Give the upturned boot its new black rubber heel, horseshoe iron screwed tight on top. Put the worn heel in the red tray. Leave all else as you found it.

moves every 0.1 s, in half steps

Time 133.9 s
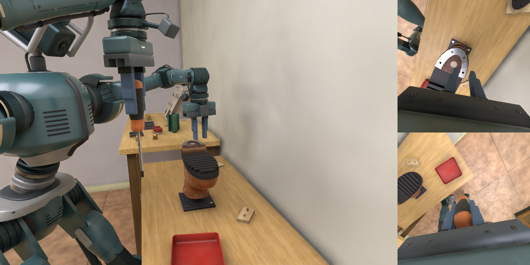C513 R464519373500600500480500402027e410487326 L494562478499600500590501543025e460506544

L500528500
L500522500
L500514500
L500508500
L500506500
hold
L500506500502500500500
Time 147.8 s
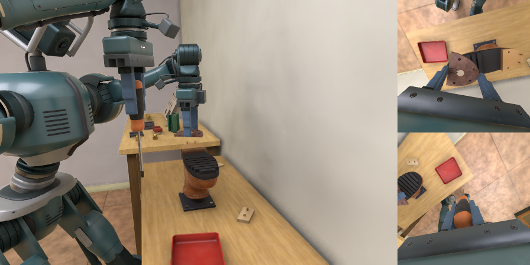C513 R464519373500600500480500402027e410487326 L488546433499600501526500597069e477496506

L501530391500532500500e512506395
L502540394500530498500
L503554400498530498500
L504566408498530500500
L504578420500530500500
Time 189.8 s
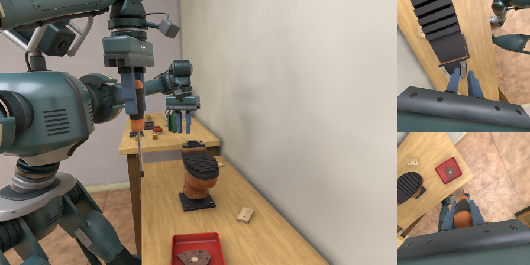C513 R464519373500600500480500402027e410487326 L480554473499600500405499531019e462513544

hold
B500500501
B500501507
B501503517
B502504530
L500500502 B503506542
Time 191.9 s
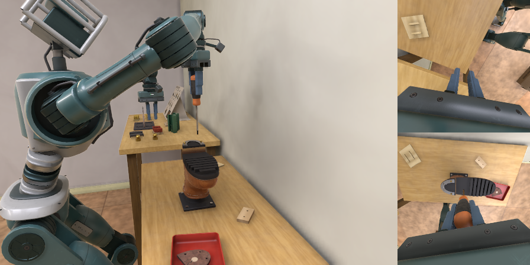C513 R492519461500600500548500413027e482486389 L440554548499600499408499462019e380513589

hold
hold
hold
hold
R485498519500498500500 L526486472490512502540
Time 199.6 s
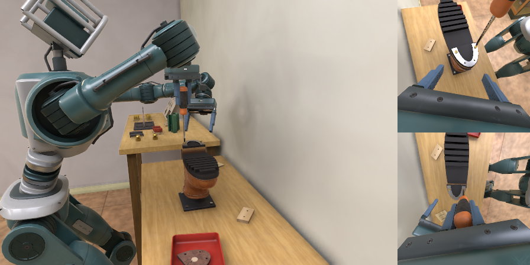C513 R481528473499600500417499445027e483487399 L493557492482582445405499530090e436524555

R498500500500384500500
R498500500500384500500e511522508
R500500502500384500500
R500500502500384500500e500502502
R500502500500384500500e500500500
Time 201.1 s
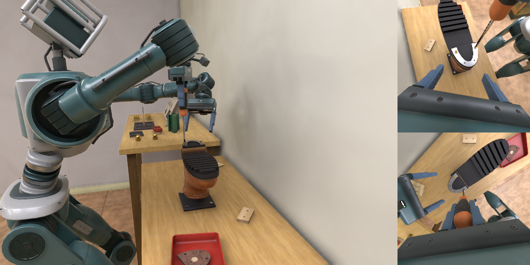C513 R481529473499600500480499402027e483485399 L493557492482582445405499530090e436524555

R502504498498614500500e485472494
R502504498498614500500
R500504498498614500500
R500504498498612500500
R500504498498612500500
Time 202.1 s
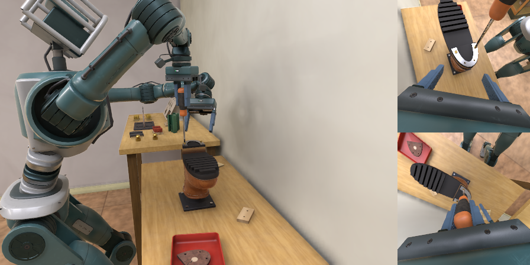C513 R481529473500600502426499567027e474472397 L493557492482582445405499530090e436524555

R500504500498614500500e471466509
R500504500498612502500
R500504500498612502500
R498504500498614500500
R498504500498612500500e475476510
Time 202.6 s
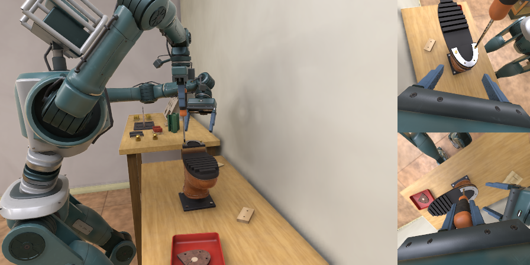C513 R481529473501600501518499598027e466464399 L493557491482582445405499530090e436524555

R500504500498612500500e485486508
R500504500500606502500e501500504
R500504500500568500500
R500504500500528500500
hold
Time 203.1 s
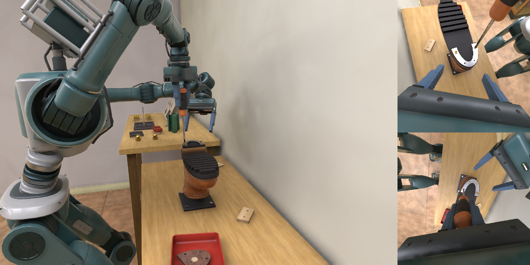C513 R480529473501600501577499564027e464463400 L493557491482582445405499530090e436524555

hold
R500496500
R500492500500492500500
R500492500500454500500
R500496500500410500500
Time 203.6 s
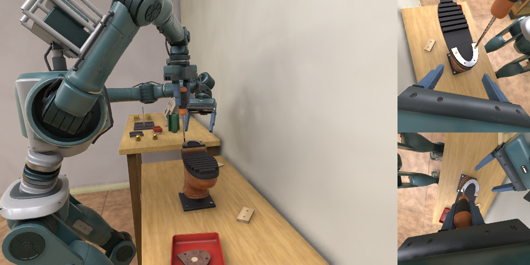C513 R480528473501600500568499573027e465463399 L493557492482582445405499530090e436524555

R502500500500388500500
R502500500500386500500
R500500500500384500500
R500500500502384500500
R500500500502384500500
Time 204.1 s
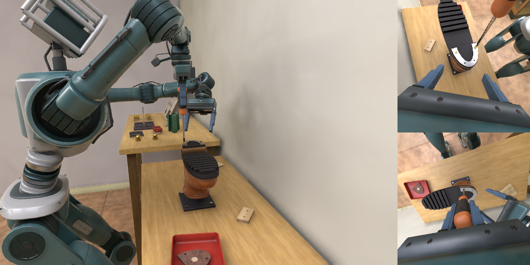C513 R480528473500600501473499596027e474473397 L493557492482582445405499530090e436524555

R500500498500386500500e520528499
R500500500500384500500
R500500502502384500500
R502500500502384500500e519526503
R502500500500384498500
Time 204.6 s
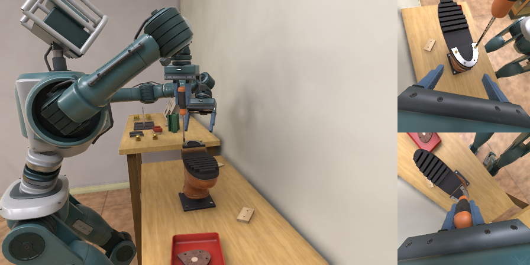C513 R481528473499600501403499525027e480481397 L493557492482582445405499530090e436524555

R500500500500384498500
R500500502500386500500
R500500500500384500500e513524506
R500500500500384500500
R498500502500384500500
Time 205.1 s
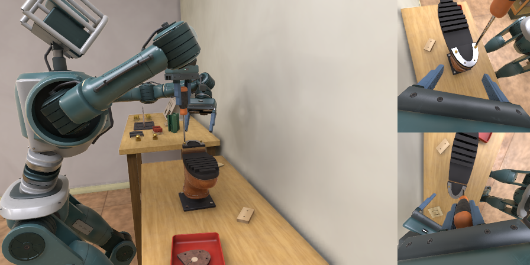C513 R481528473499600499423499437027e484488399 L493557491482582445405499530090e436524555

R500500502500382500500e511522508
R500500500500384500500
R498500500500384500500e505508503
R498502500500384500500e502502502
R498502502500386500500e502502500
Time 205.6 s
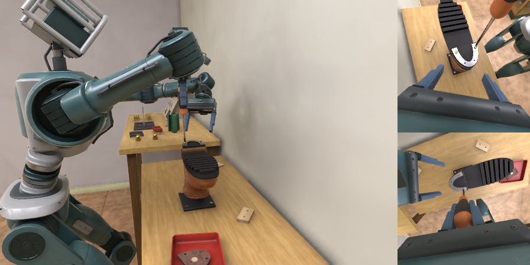C513 R481528473500600499526499404027e486491401 L493557491482582445405499530090e436524555

R500506500500406500500e497496496
R500510500500438500500
R500508498500508500500
R502504500498572500500e491482495
R502504500498606500500
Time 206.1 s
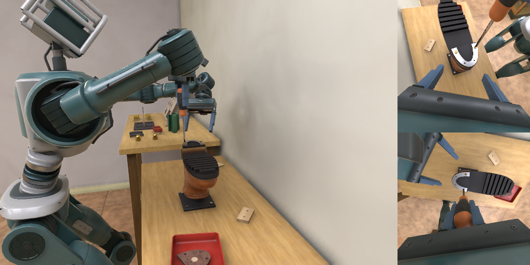C513 R481529473500600499547499412027e485490400 L493557491482582445405499530090e436524555

R502504500498612500500
R502504498498614500500e489478494
R502504498498614500500
R500504498498614500500e485474494
R500504498498612500500
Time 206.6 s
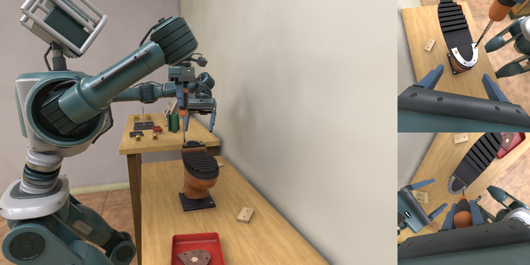C513 R481529473499600500451499413027e482484398 L493557492482582445405499530090e436524555

R500504498498614500500
R500504498498614500500e483472497
R500504498498614500500
R500504498498614500500
R500504498498612500500
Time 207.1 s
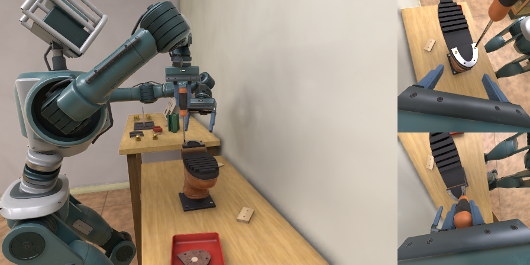C513 R481529473499600501400499494027e478477397 L493557491482582445405499530090e436524555

R500504498498612500500
R500504498498612500500
R500504498498614500500
R500504500498614500500e472468504
R500504500498614502500
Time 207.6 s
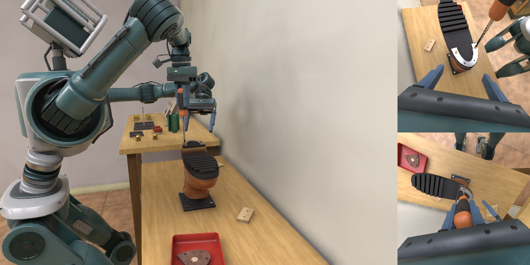C513 R481529473500600501441499581027e472471397 L493557491482582445405499530090e436524555

R498504500498612500500
R498504500498612500500e467466511
R498504500498614500500
R500504500500614502500e477478510
R500504500500612502500e489490506
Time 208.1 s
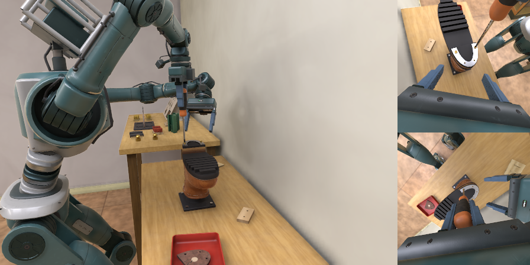C513 R480530473501600501537499593027e465463399 L493557492482582445405499530090e436524555

R500504500500604502500e502502502
R500504502498568500500
R500504500500528500500
hold
hold
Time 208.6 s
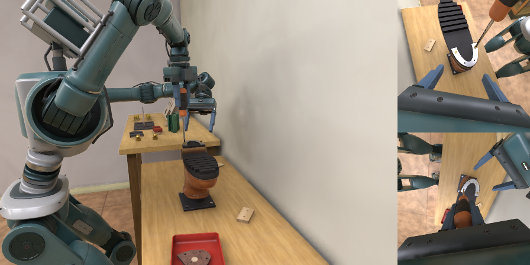C513 R480530473501600501577499564027e464463400 L493557491482582445405499530090e436524555

R502498500
R500492502498492500500
R500490500500454500500
R500496500500412500500
R502500498500390500500
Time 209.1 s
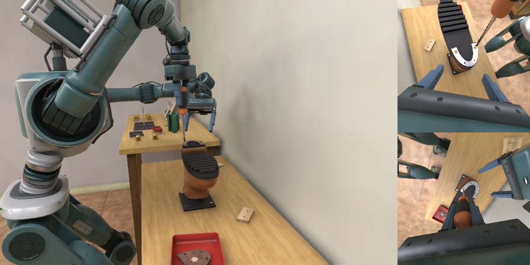C513 R480528473501600500553499585027e467465399 L493557492482582445405499530090e436524555

R500500500500384500500
R500500500502384500500
R500500500502384500500
R500500500500384500500
R500500500500384500500e520528501
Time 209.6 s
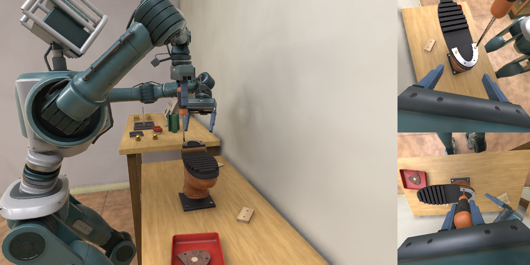C513 R480528473500600501453499588027e476475397 L493557491482582445405499530090e436524555

R500500500500386500500
R502500500502384500500
R502500500502384500500
R502500500500384500500e517524503
R500500500500384500500
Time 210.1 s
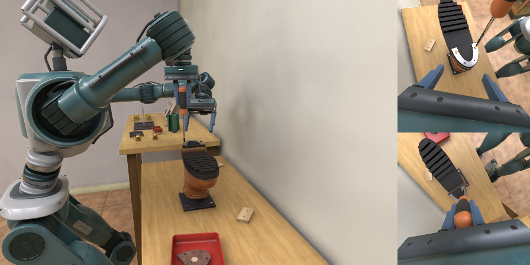C513 R481528473499600500400499504027e481483398 L493557491482582445405499530090e436524555

R498500502500384500500
R500500502502384500500
R500500502502384500500e511520506
R500500500500384500500
R498500500500384498500
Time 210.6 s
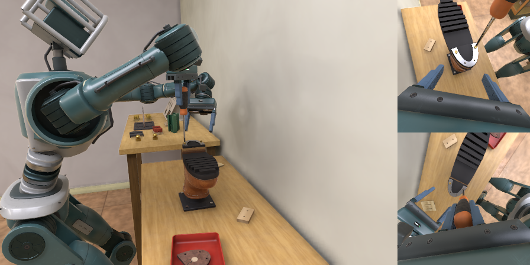C513 R481528473499600499446499416027e485489399 L493557491482582445405499530090e436524555

R500500500500384500500
R498500500500384500500e505508503
R498502500500384500500e500498500
R498502502502388500500
R500506500500406500500e502506500
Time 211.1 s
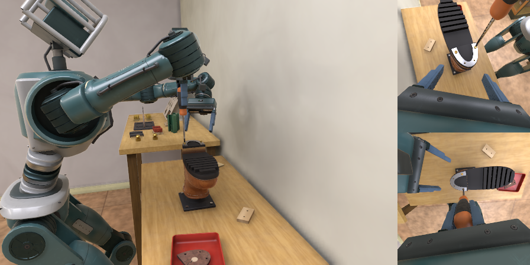C513 R480529473500600499545499411027e486492401 L493557491482582445405499530090e436524555

R500510500500438500500e495492495
R500506500500508500500e491482493
R500504500498572500500e491480495
R502504500498604500500
R502504498498612500500
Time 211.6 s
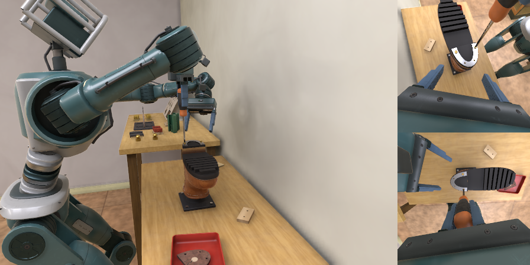C513 R481529473500600499529499404027e485488400 L493557492482582445405499530090e436524555

R502504498498614500500e487476492
R502504498498616500500
R502504498498616500500
R500504498498614500500e485474494
R500504498498614500500
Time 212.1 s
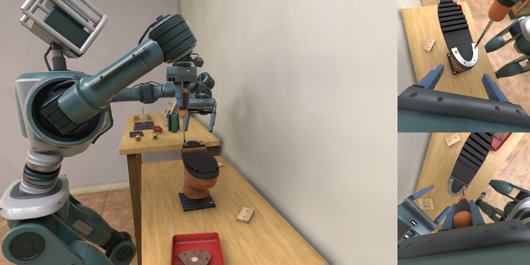C513 R481529473499600500435499424027e481483398 L493557492482582445405499530090e436524555

R500504498498614500500
R500504498498612500500
R500504498498612500500
R500504498498612500500
R500504498498612500500
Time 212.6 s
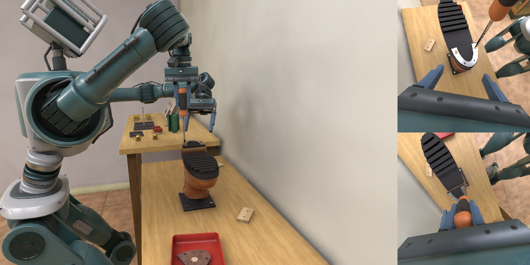C513 R481529473499600501401499514027e477477397 L493557491482582445405499530090e436524555

R500504498498612502500e476470502
R500504498498614502500
R498504500498614500500
R498504500498612500500
R498504500498612502500e469466511
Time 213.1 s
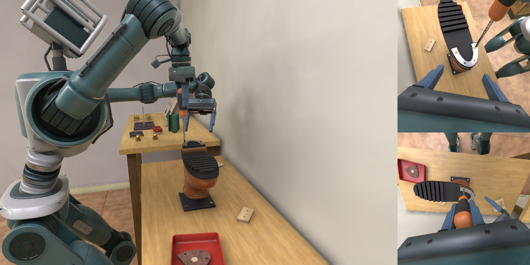C513 R481530473500600501459499591027e471469397 L493557491482582445405499530090e436524555

R500504500498612502500
R498504500498614502500
R498504500498612500500e480480511
R500504500498612500500e489488508
R500504502498604502500e501500504
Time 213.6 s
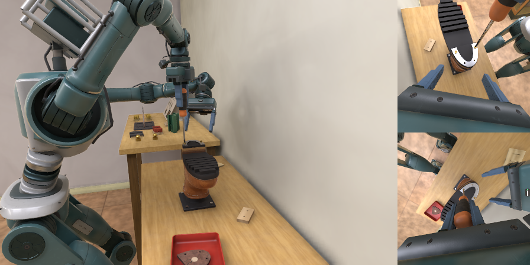C513 R480530473501600501554499584027e465463400 L493557492482582445405499530090e436524555

R500504500500568502500
R500504500500528500500e506506499
hold
hold
R500496500
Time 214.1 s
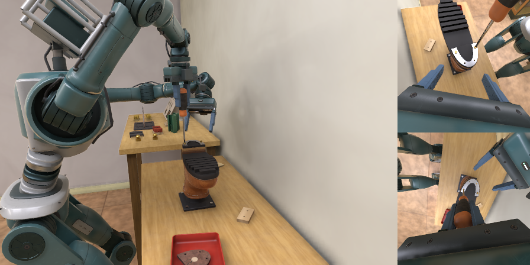C513 R480530473501600500577499564027e465463400 L493557491482582445405499530090e436524555

R500492500500492500500
R500492500500454500500
R500496500500412500500
R502500500500388500500
R502500500500384500500e529532491
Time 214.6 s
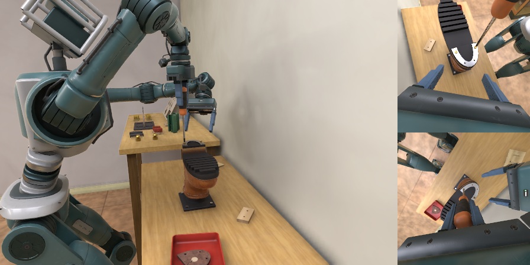C513 R480529473501600501535499594027e470468398 L493557491482582445405499530090e436524555

R500500498500384500500
R500500500502384500500
R500500500502384500500
R500500500500386500500e522528499
R500500500500384500500
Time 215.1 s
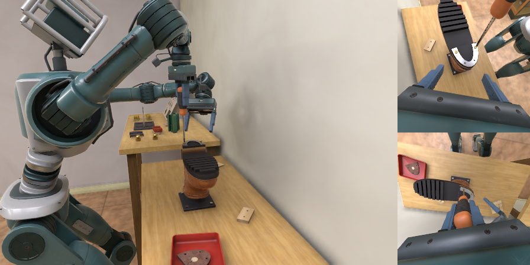C513 R481528473499600501436499577027e477476397 L493557491482582445405499530090e436524555

R500500500502384500500
R502500500502384500500e518526501
R502500500500384500500
R500500502500384498500
R500500502500384500500
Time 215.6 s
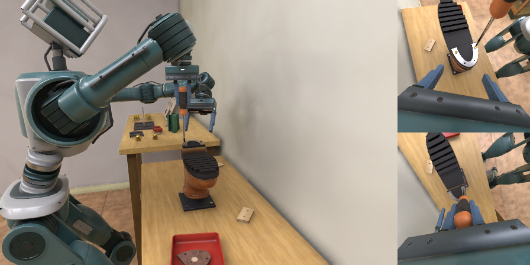C513 R481528473499600500401499483027e482484398 L493557492482582445405499530090e436524555

R500500500500384500500e513524506
R500500500502384500500
R498500500502384500500
R500500500500384500500e511522508
R500500502500384500500
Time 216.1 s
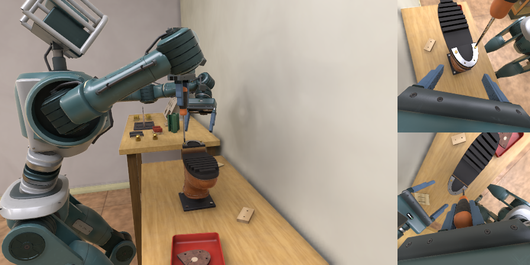C513 R481529473499600499465499406027e485490400 L493557491482582445405499530090e436524555

R498500502500384500500e503506506
R498502500500384500500e500500502
R498502500500388500500
R500506500500408500500e506514501
R500510500500440500500e497494494
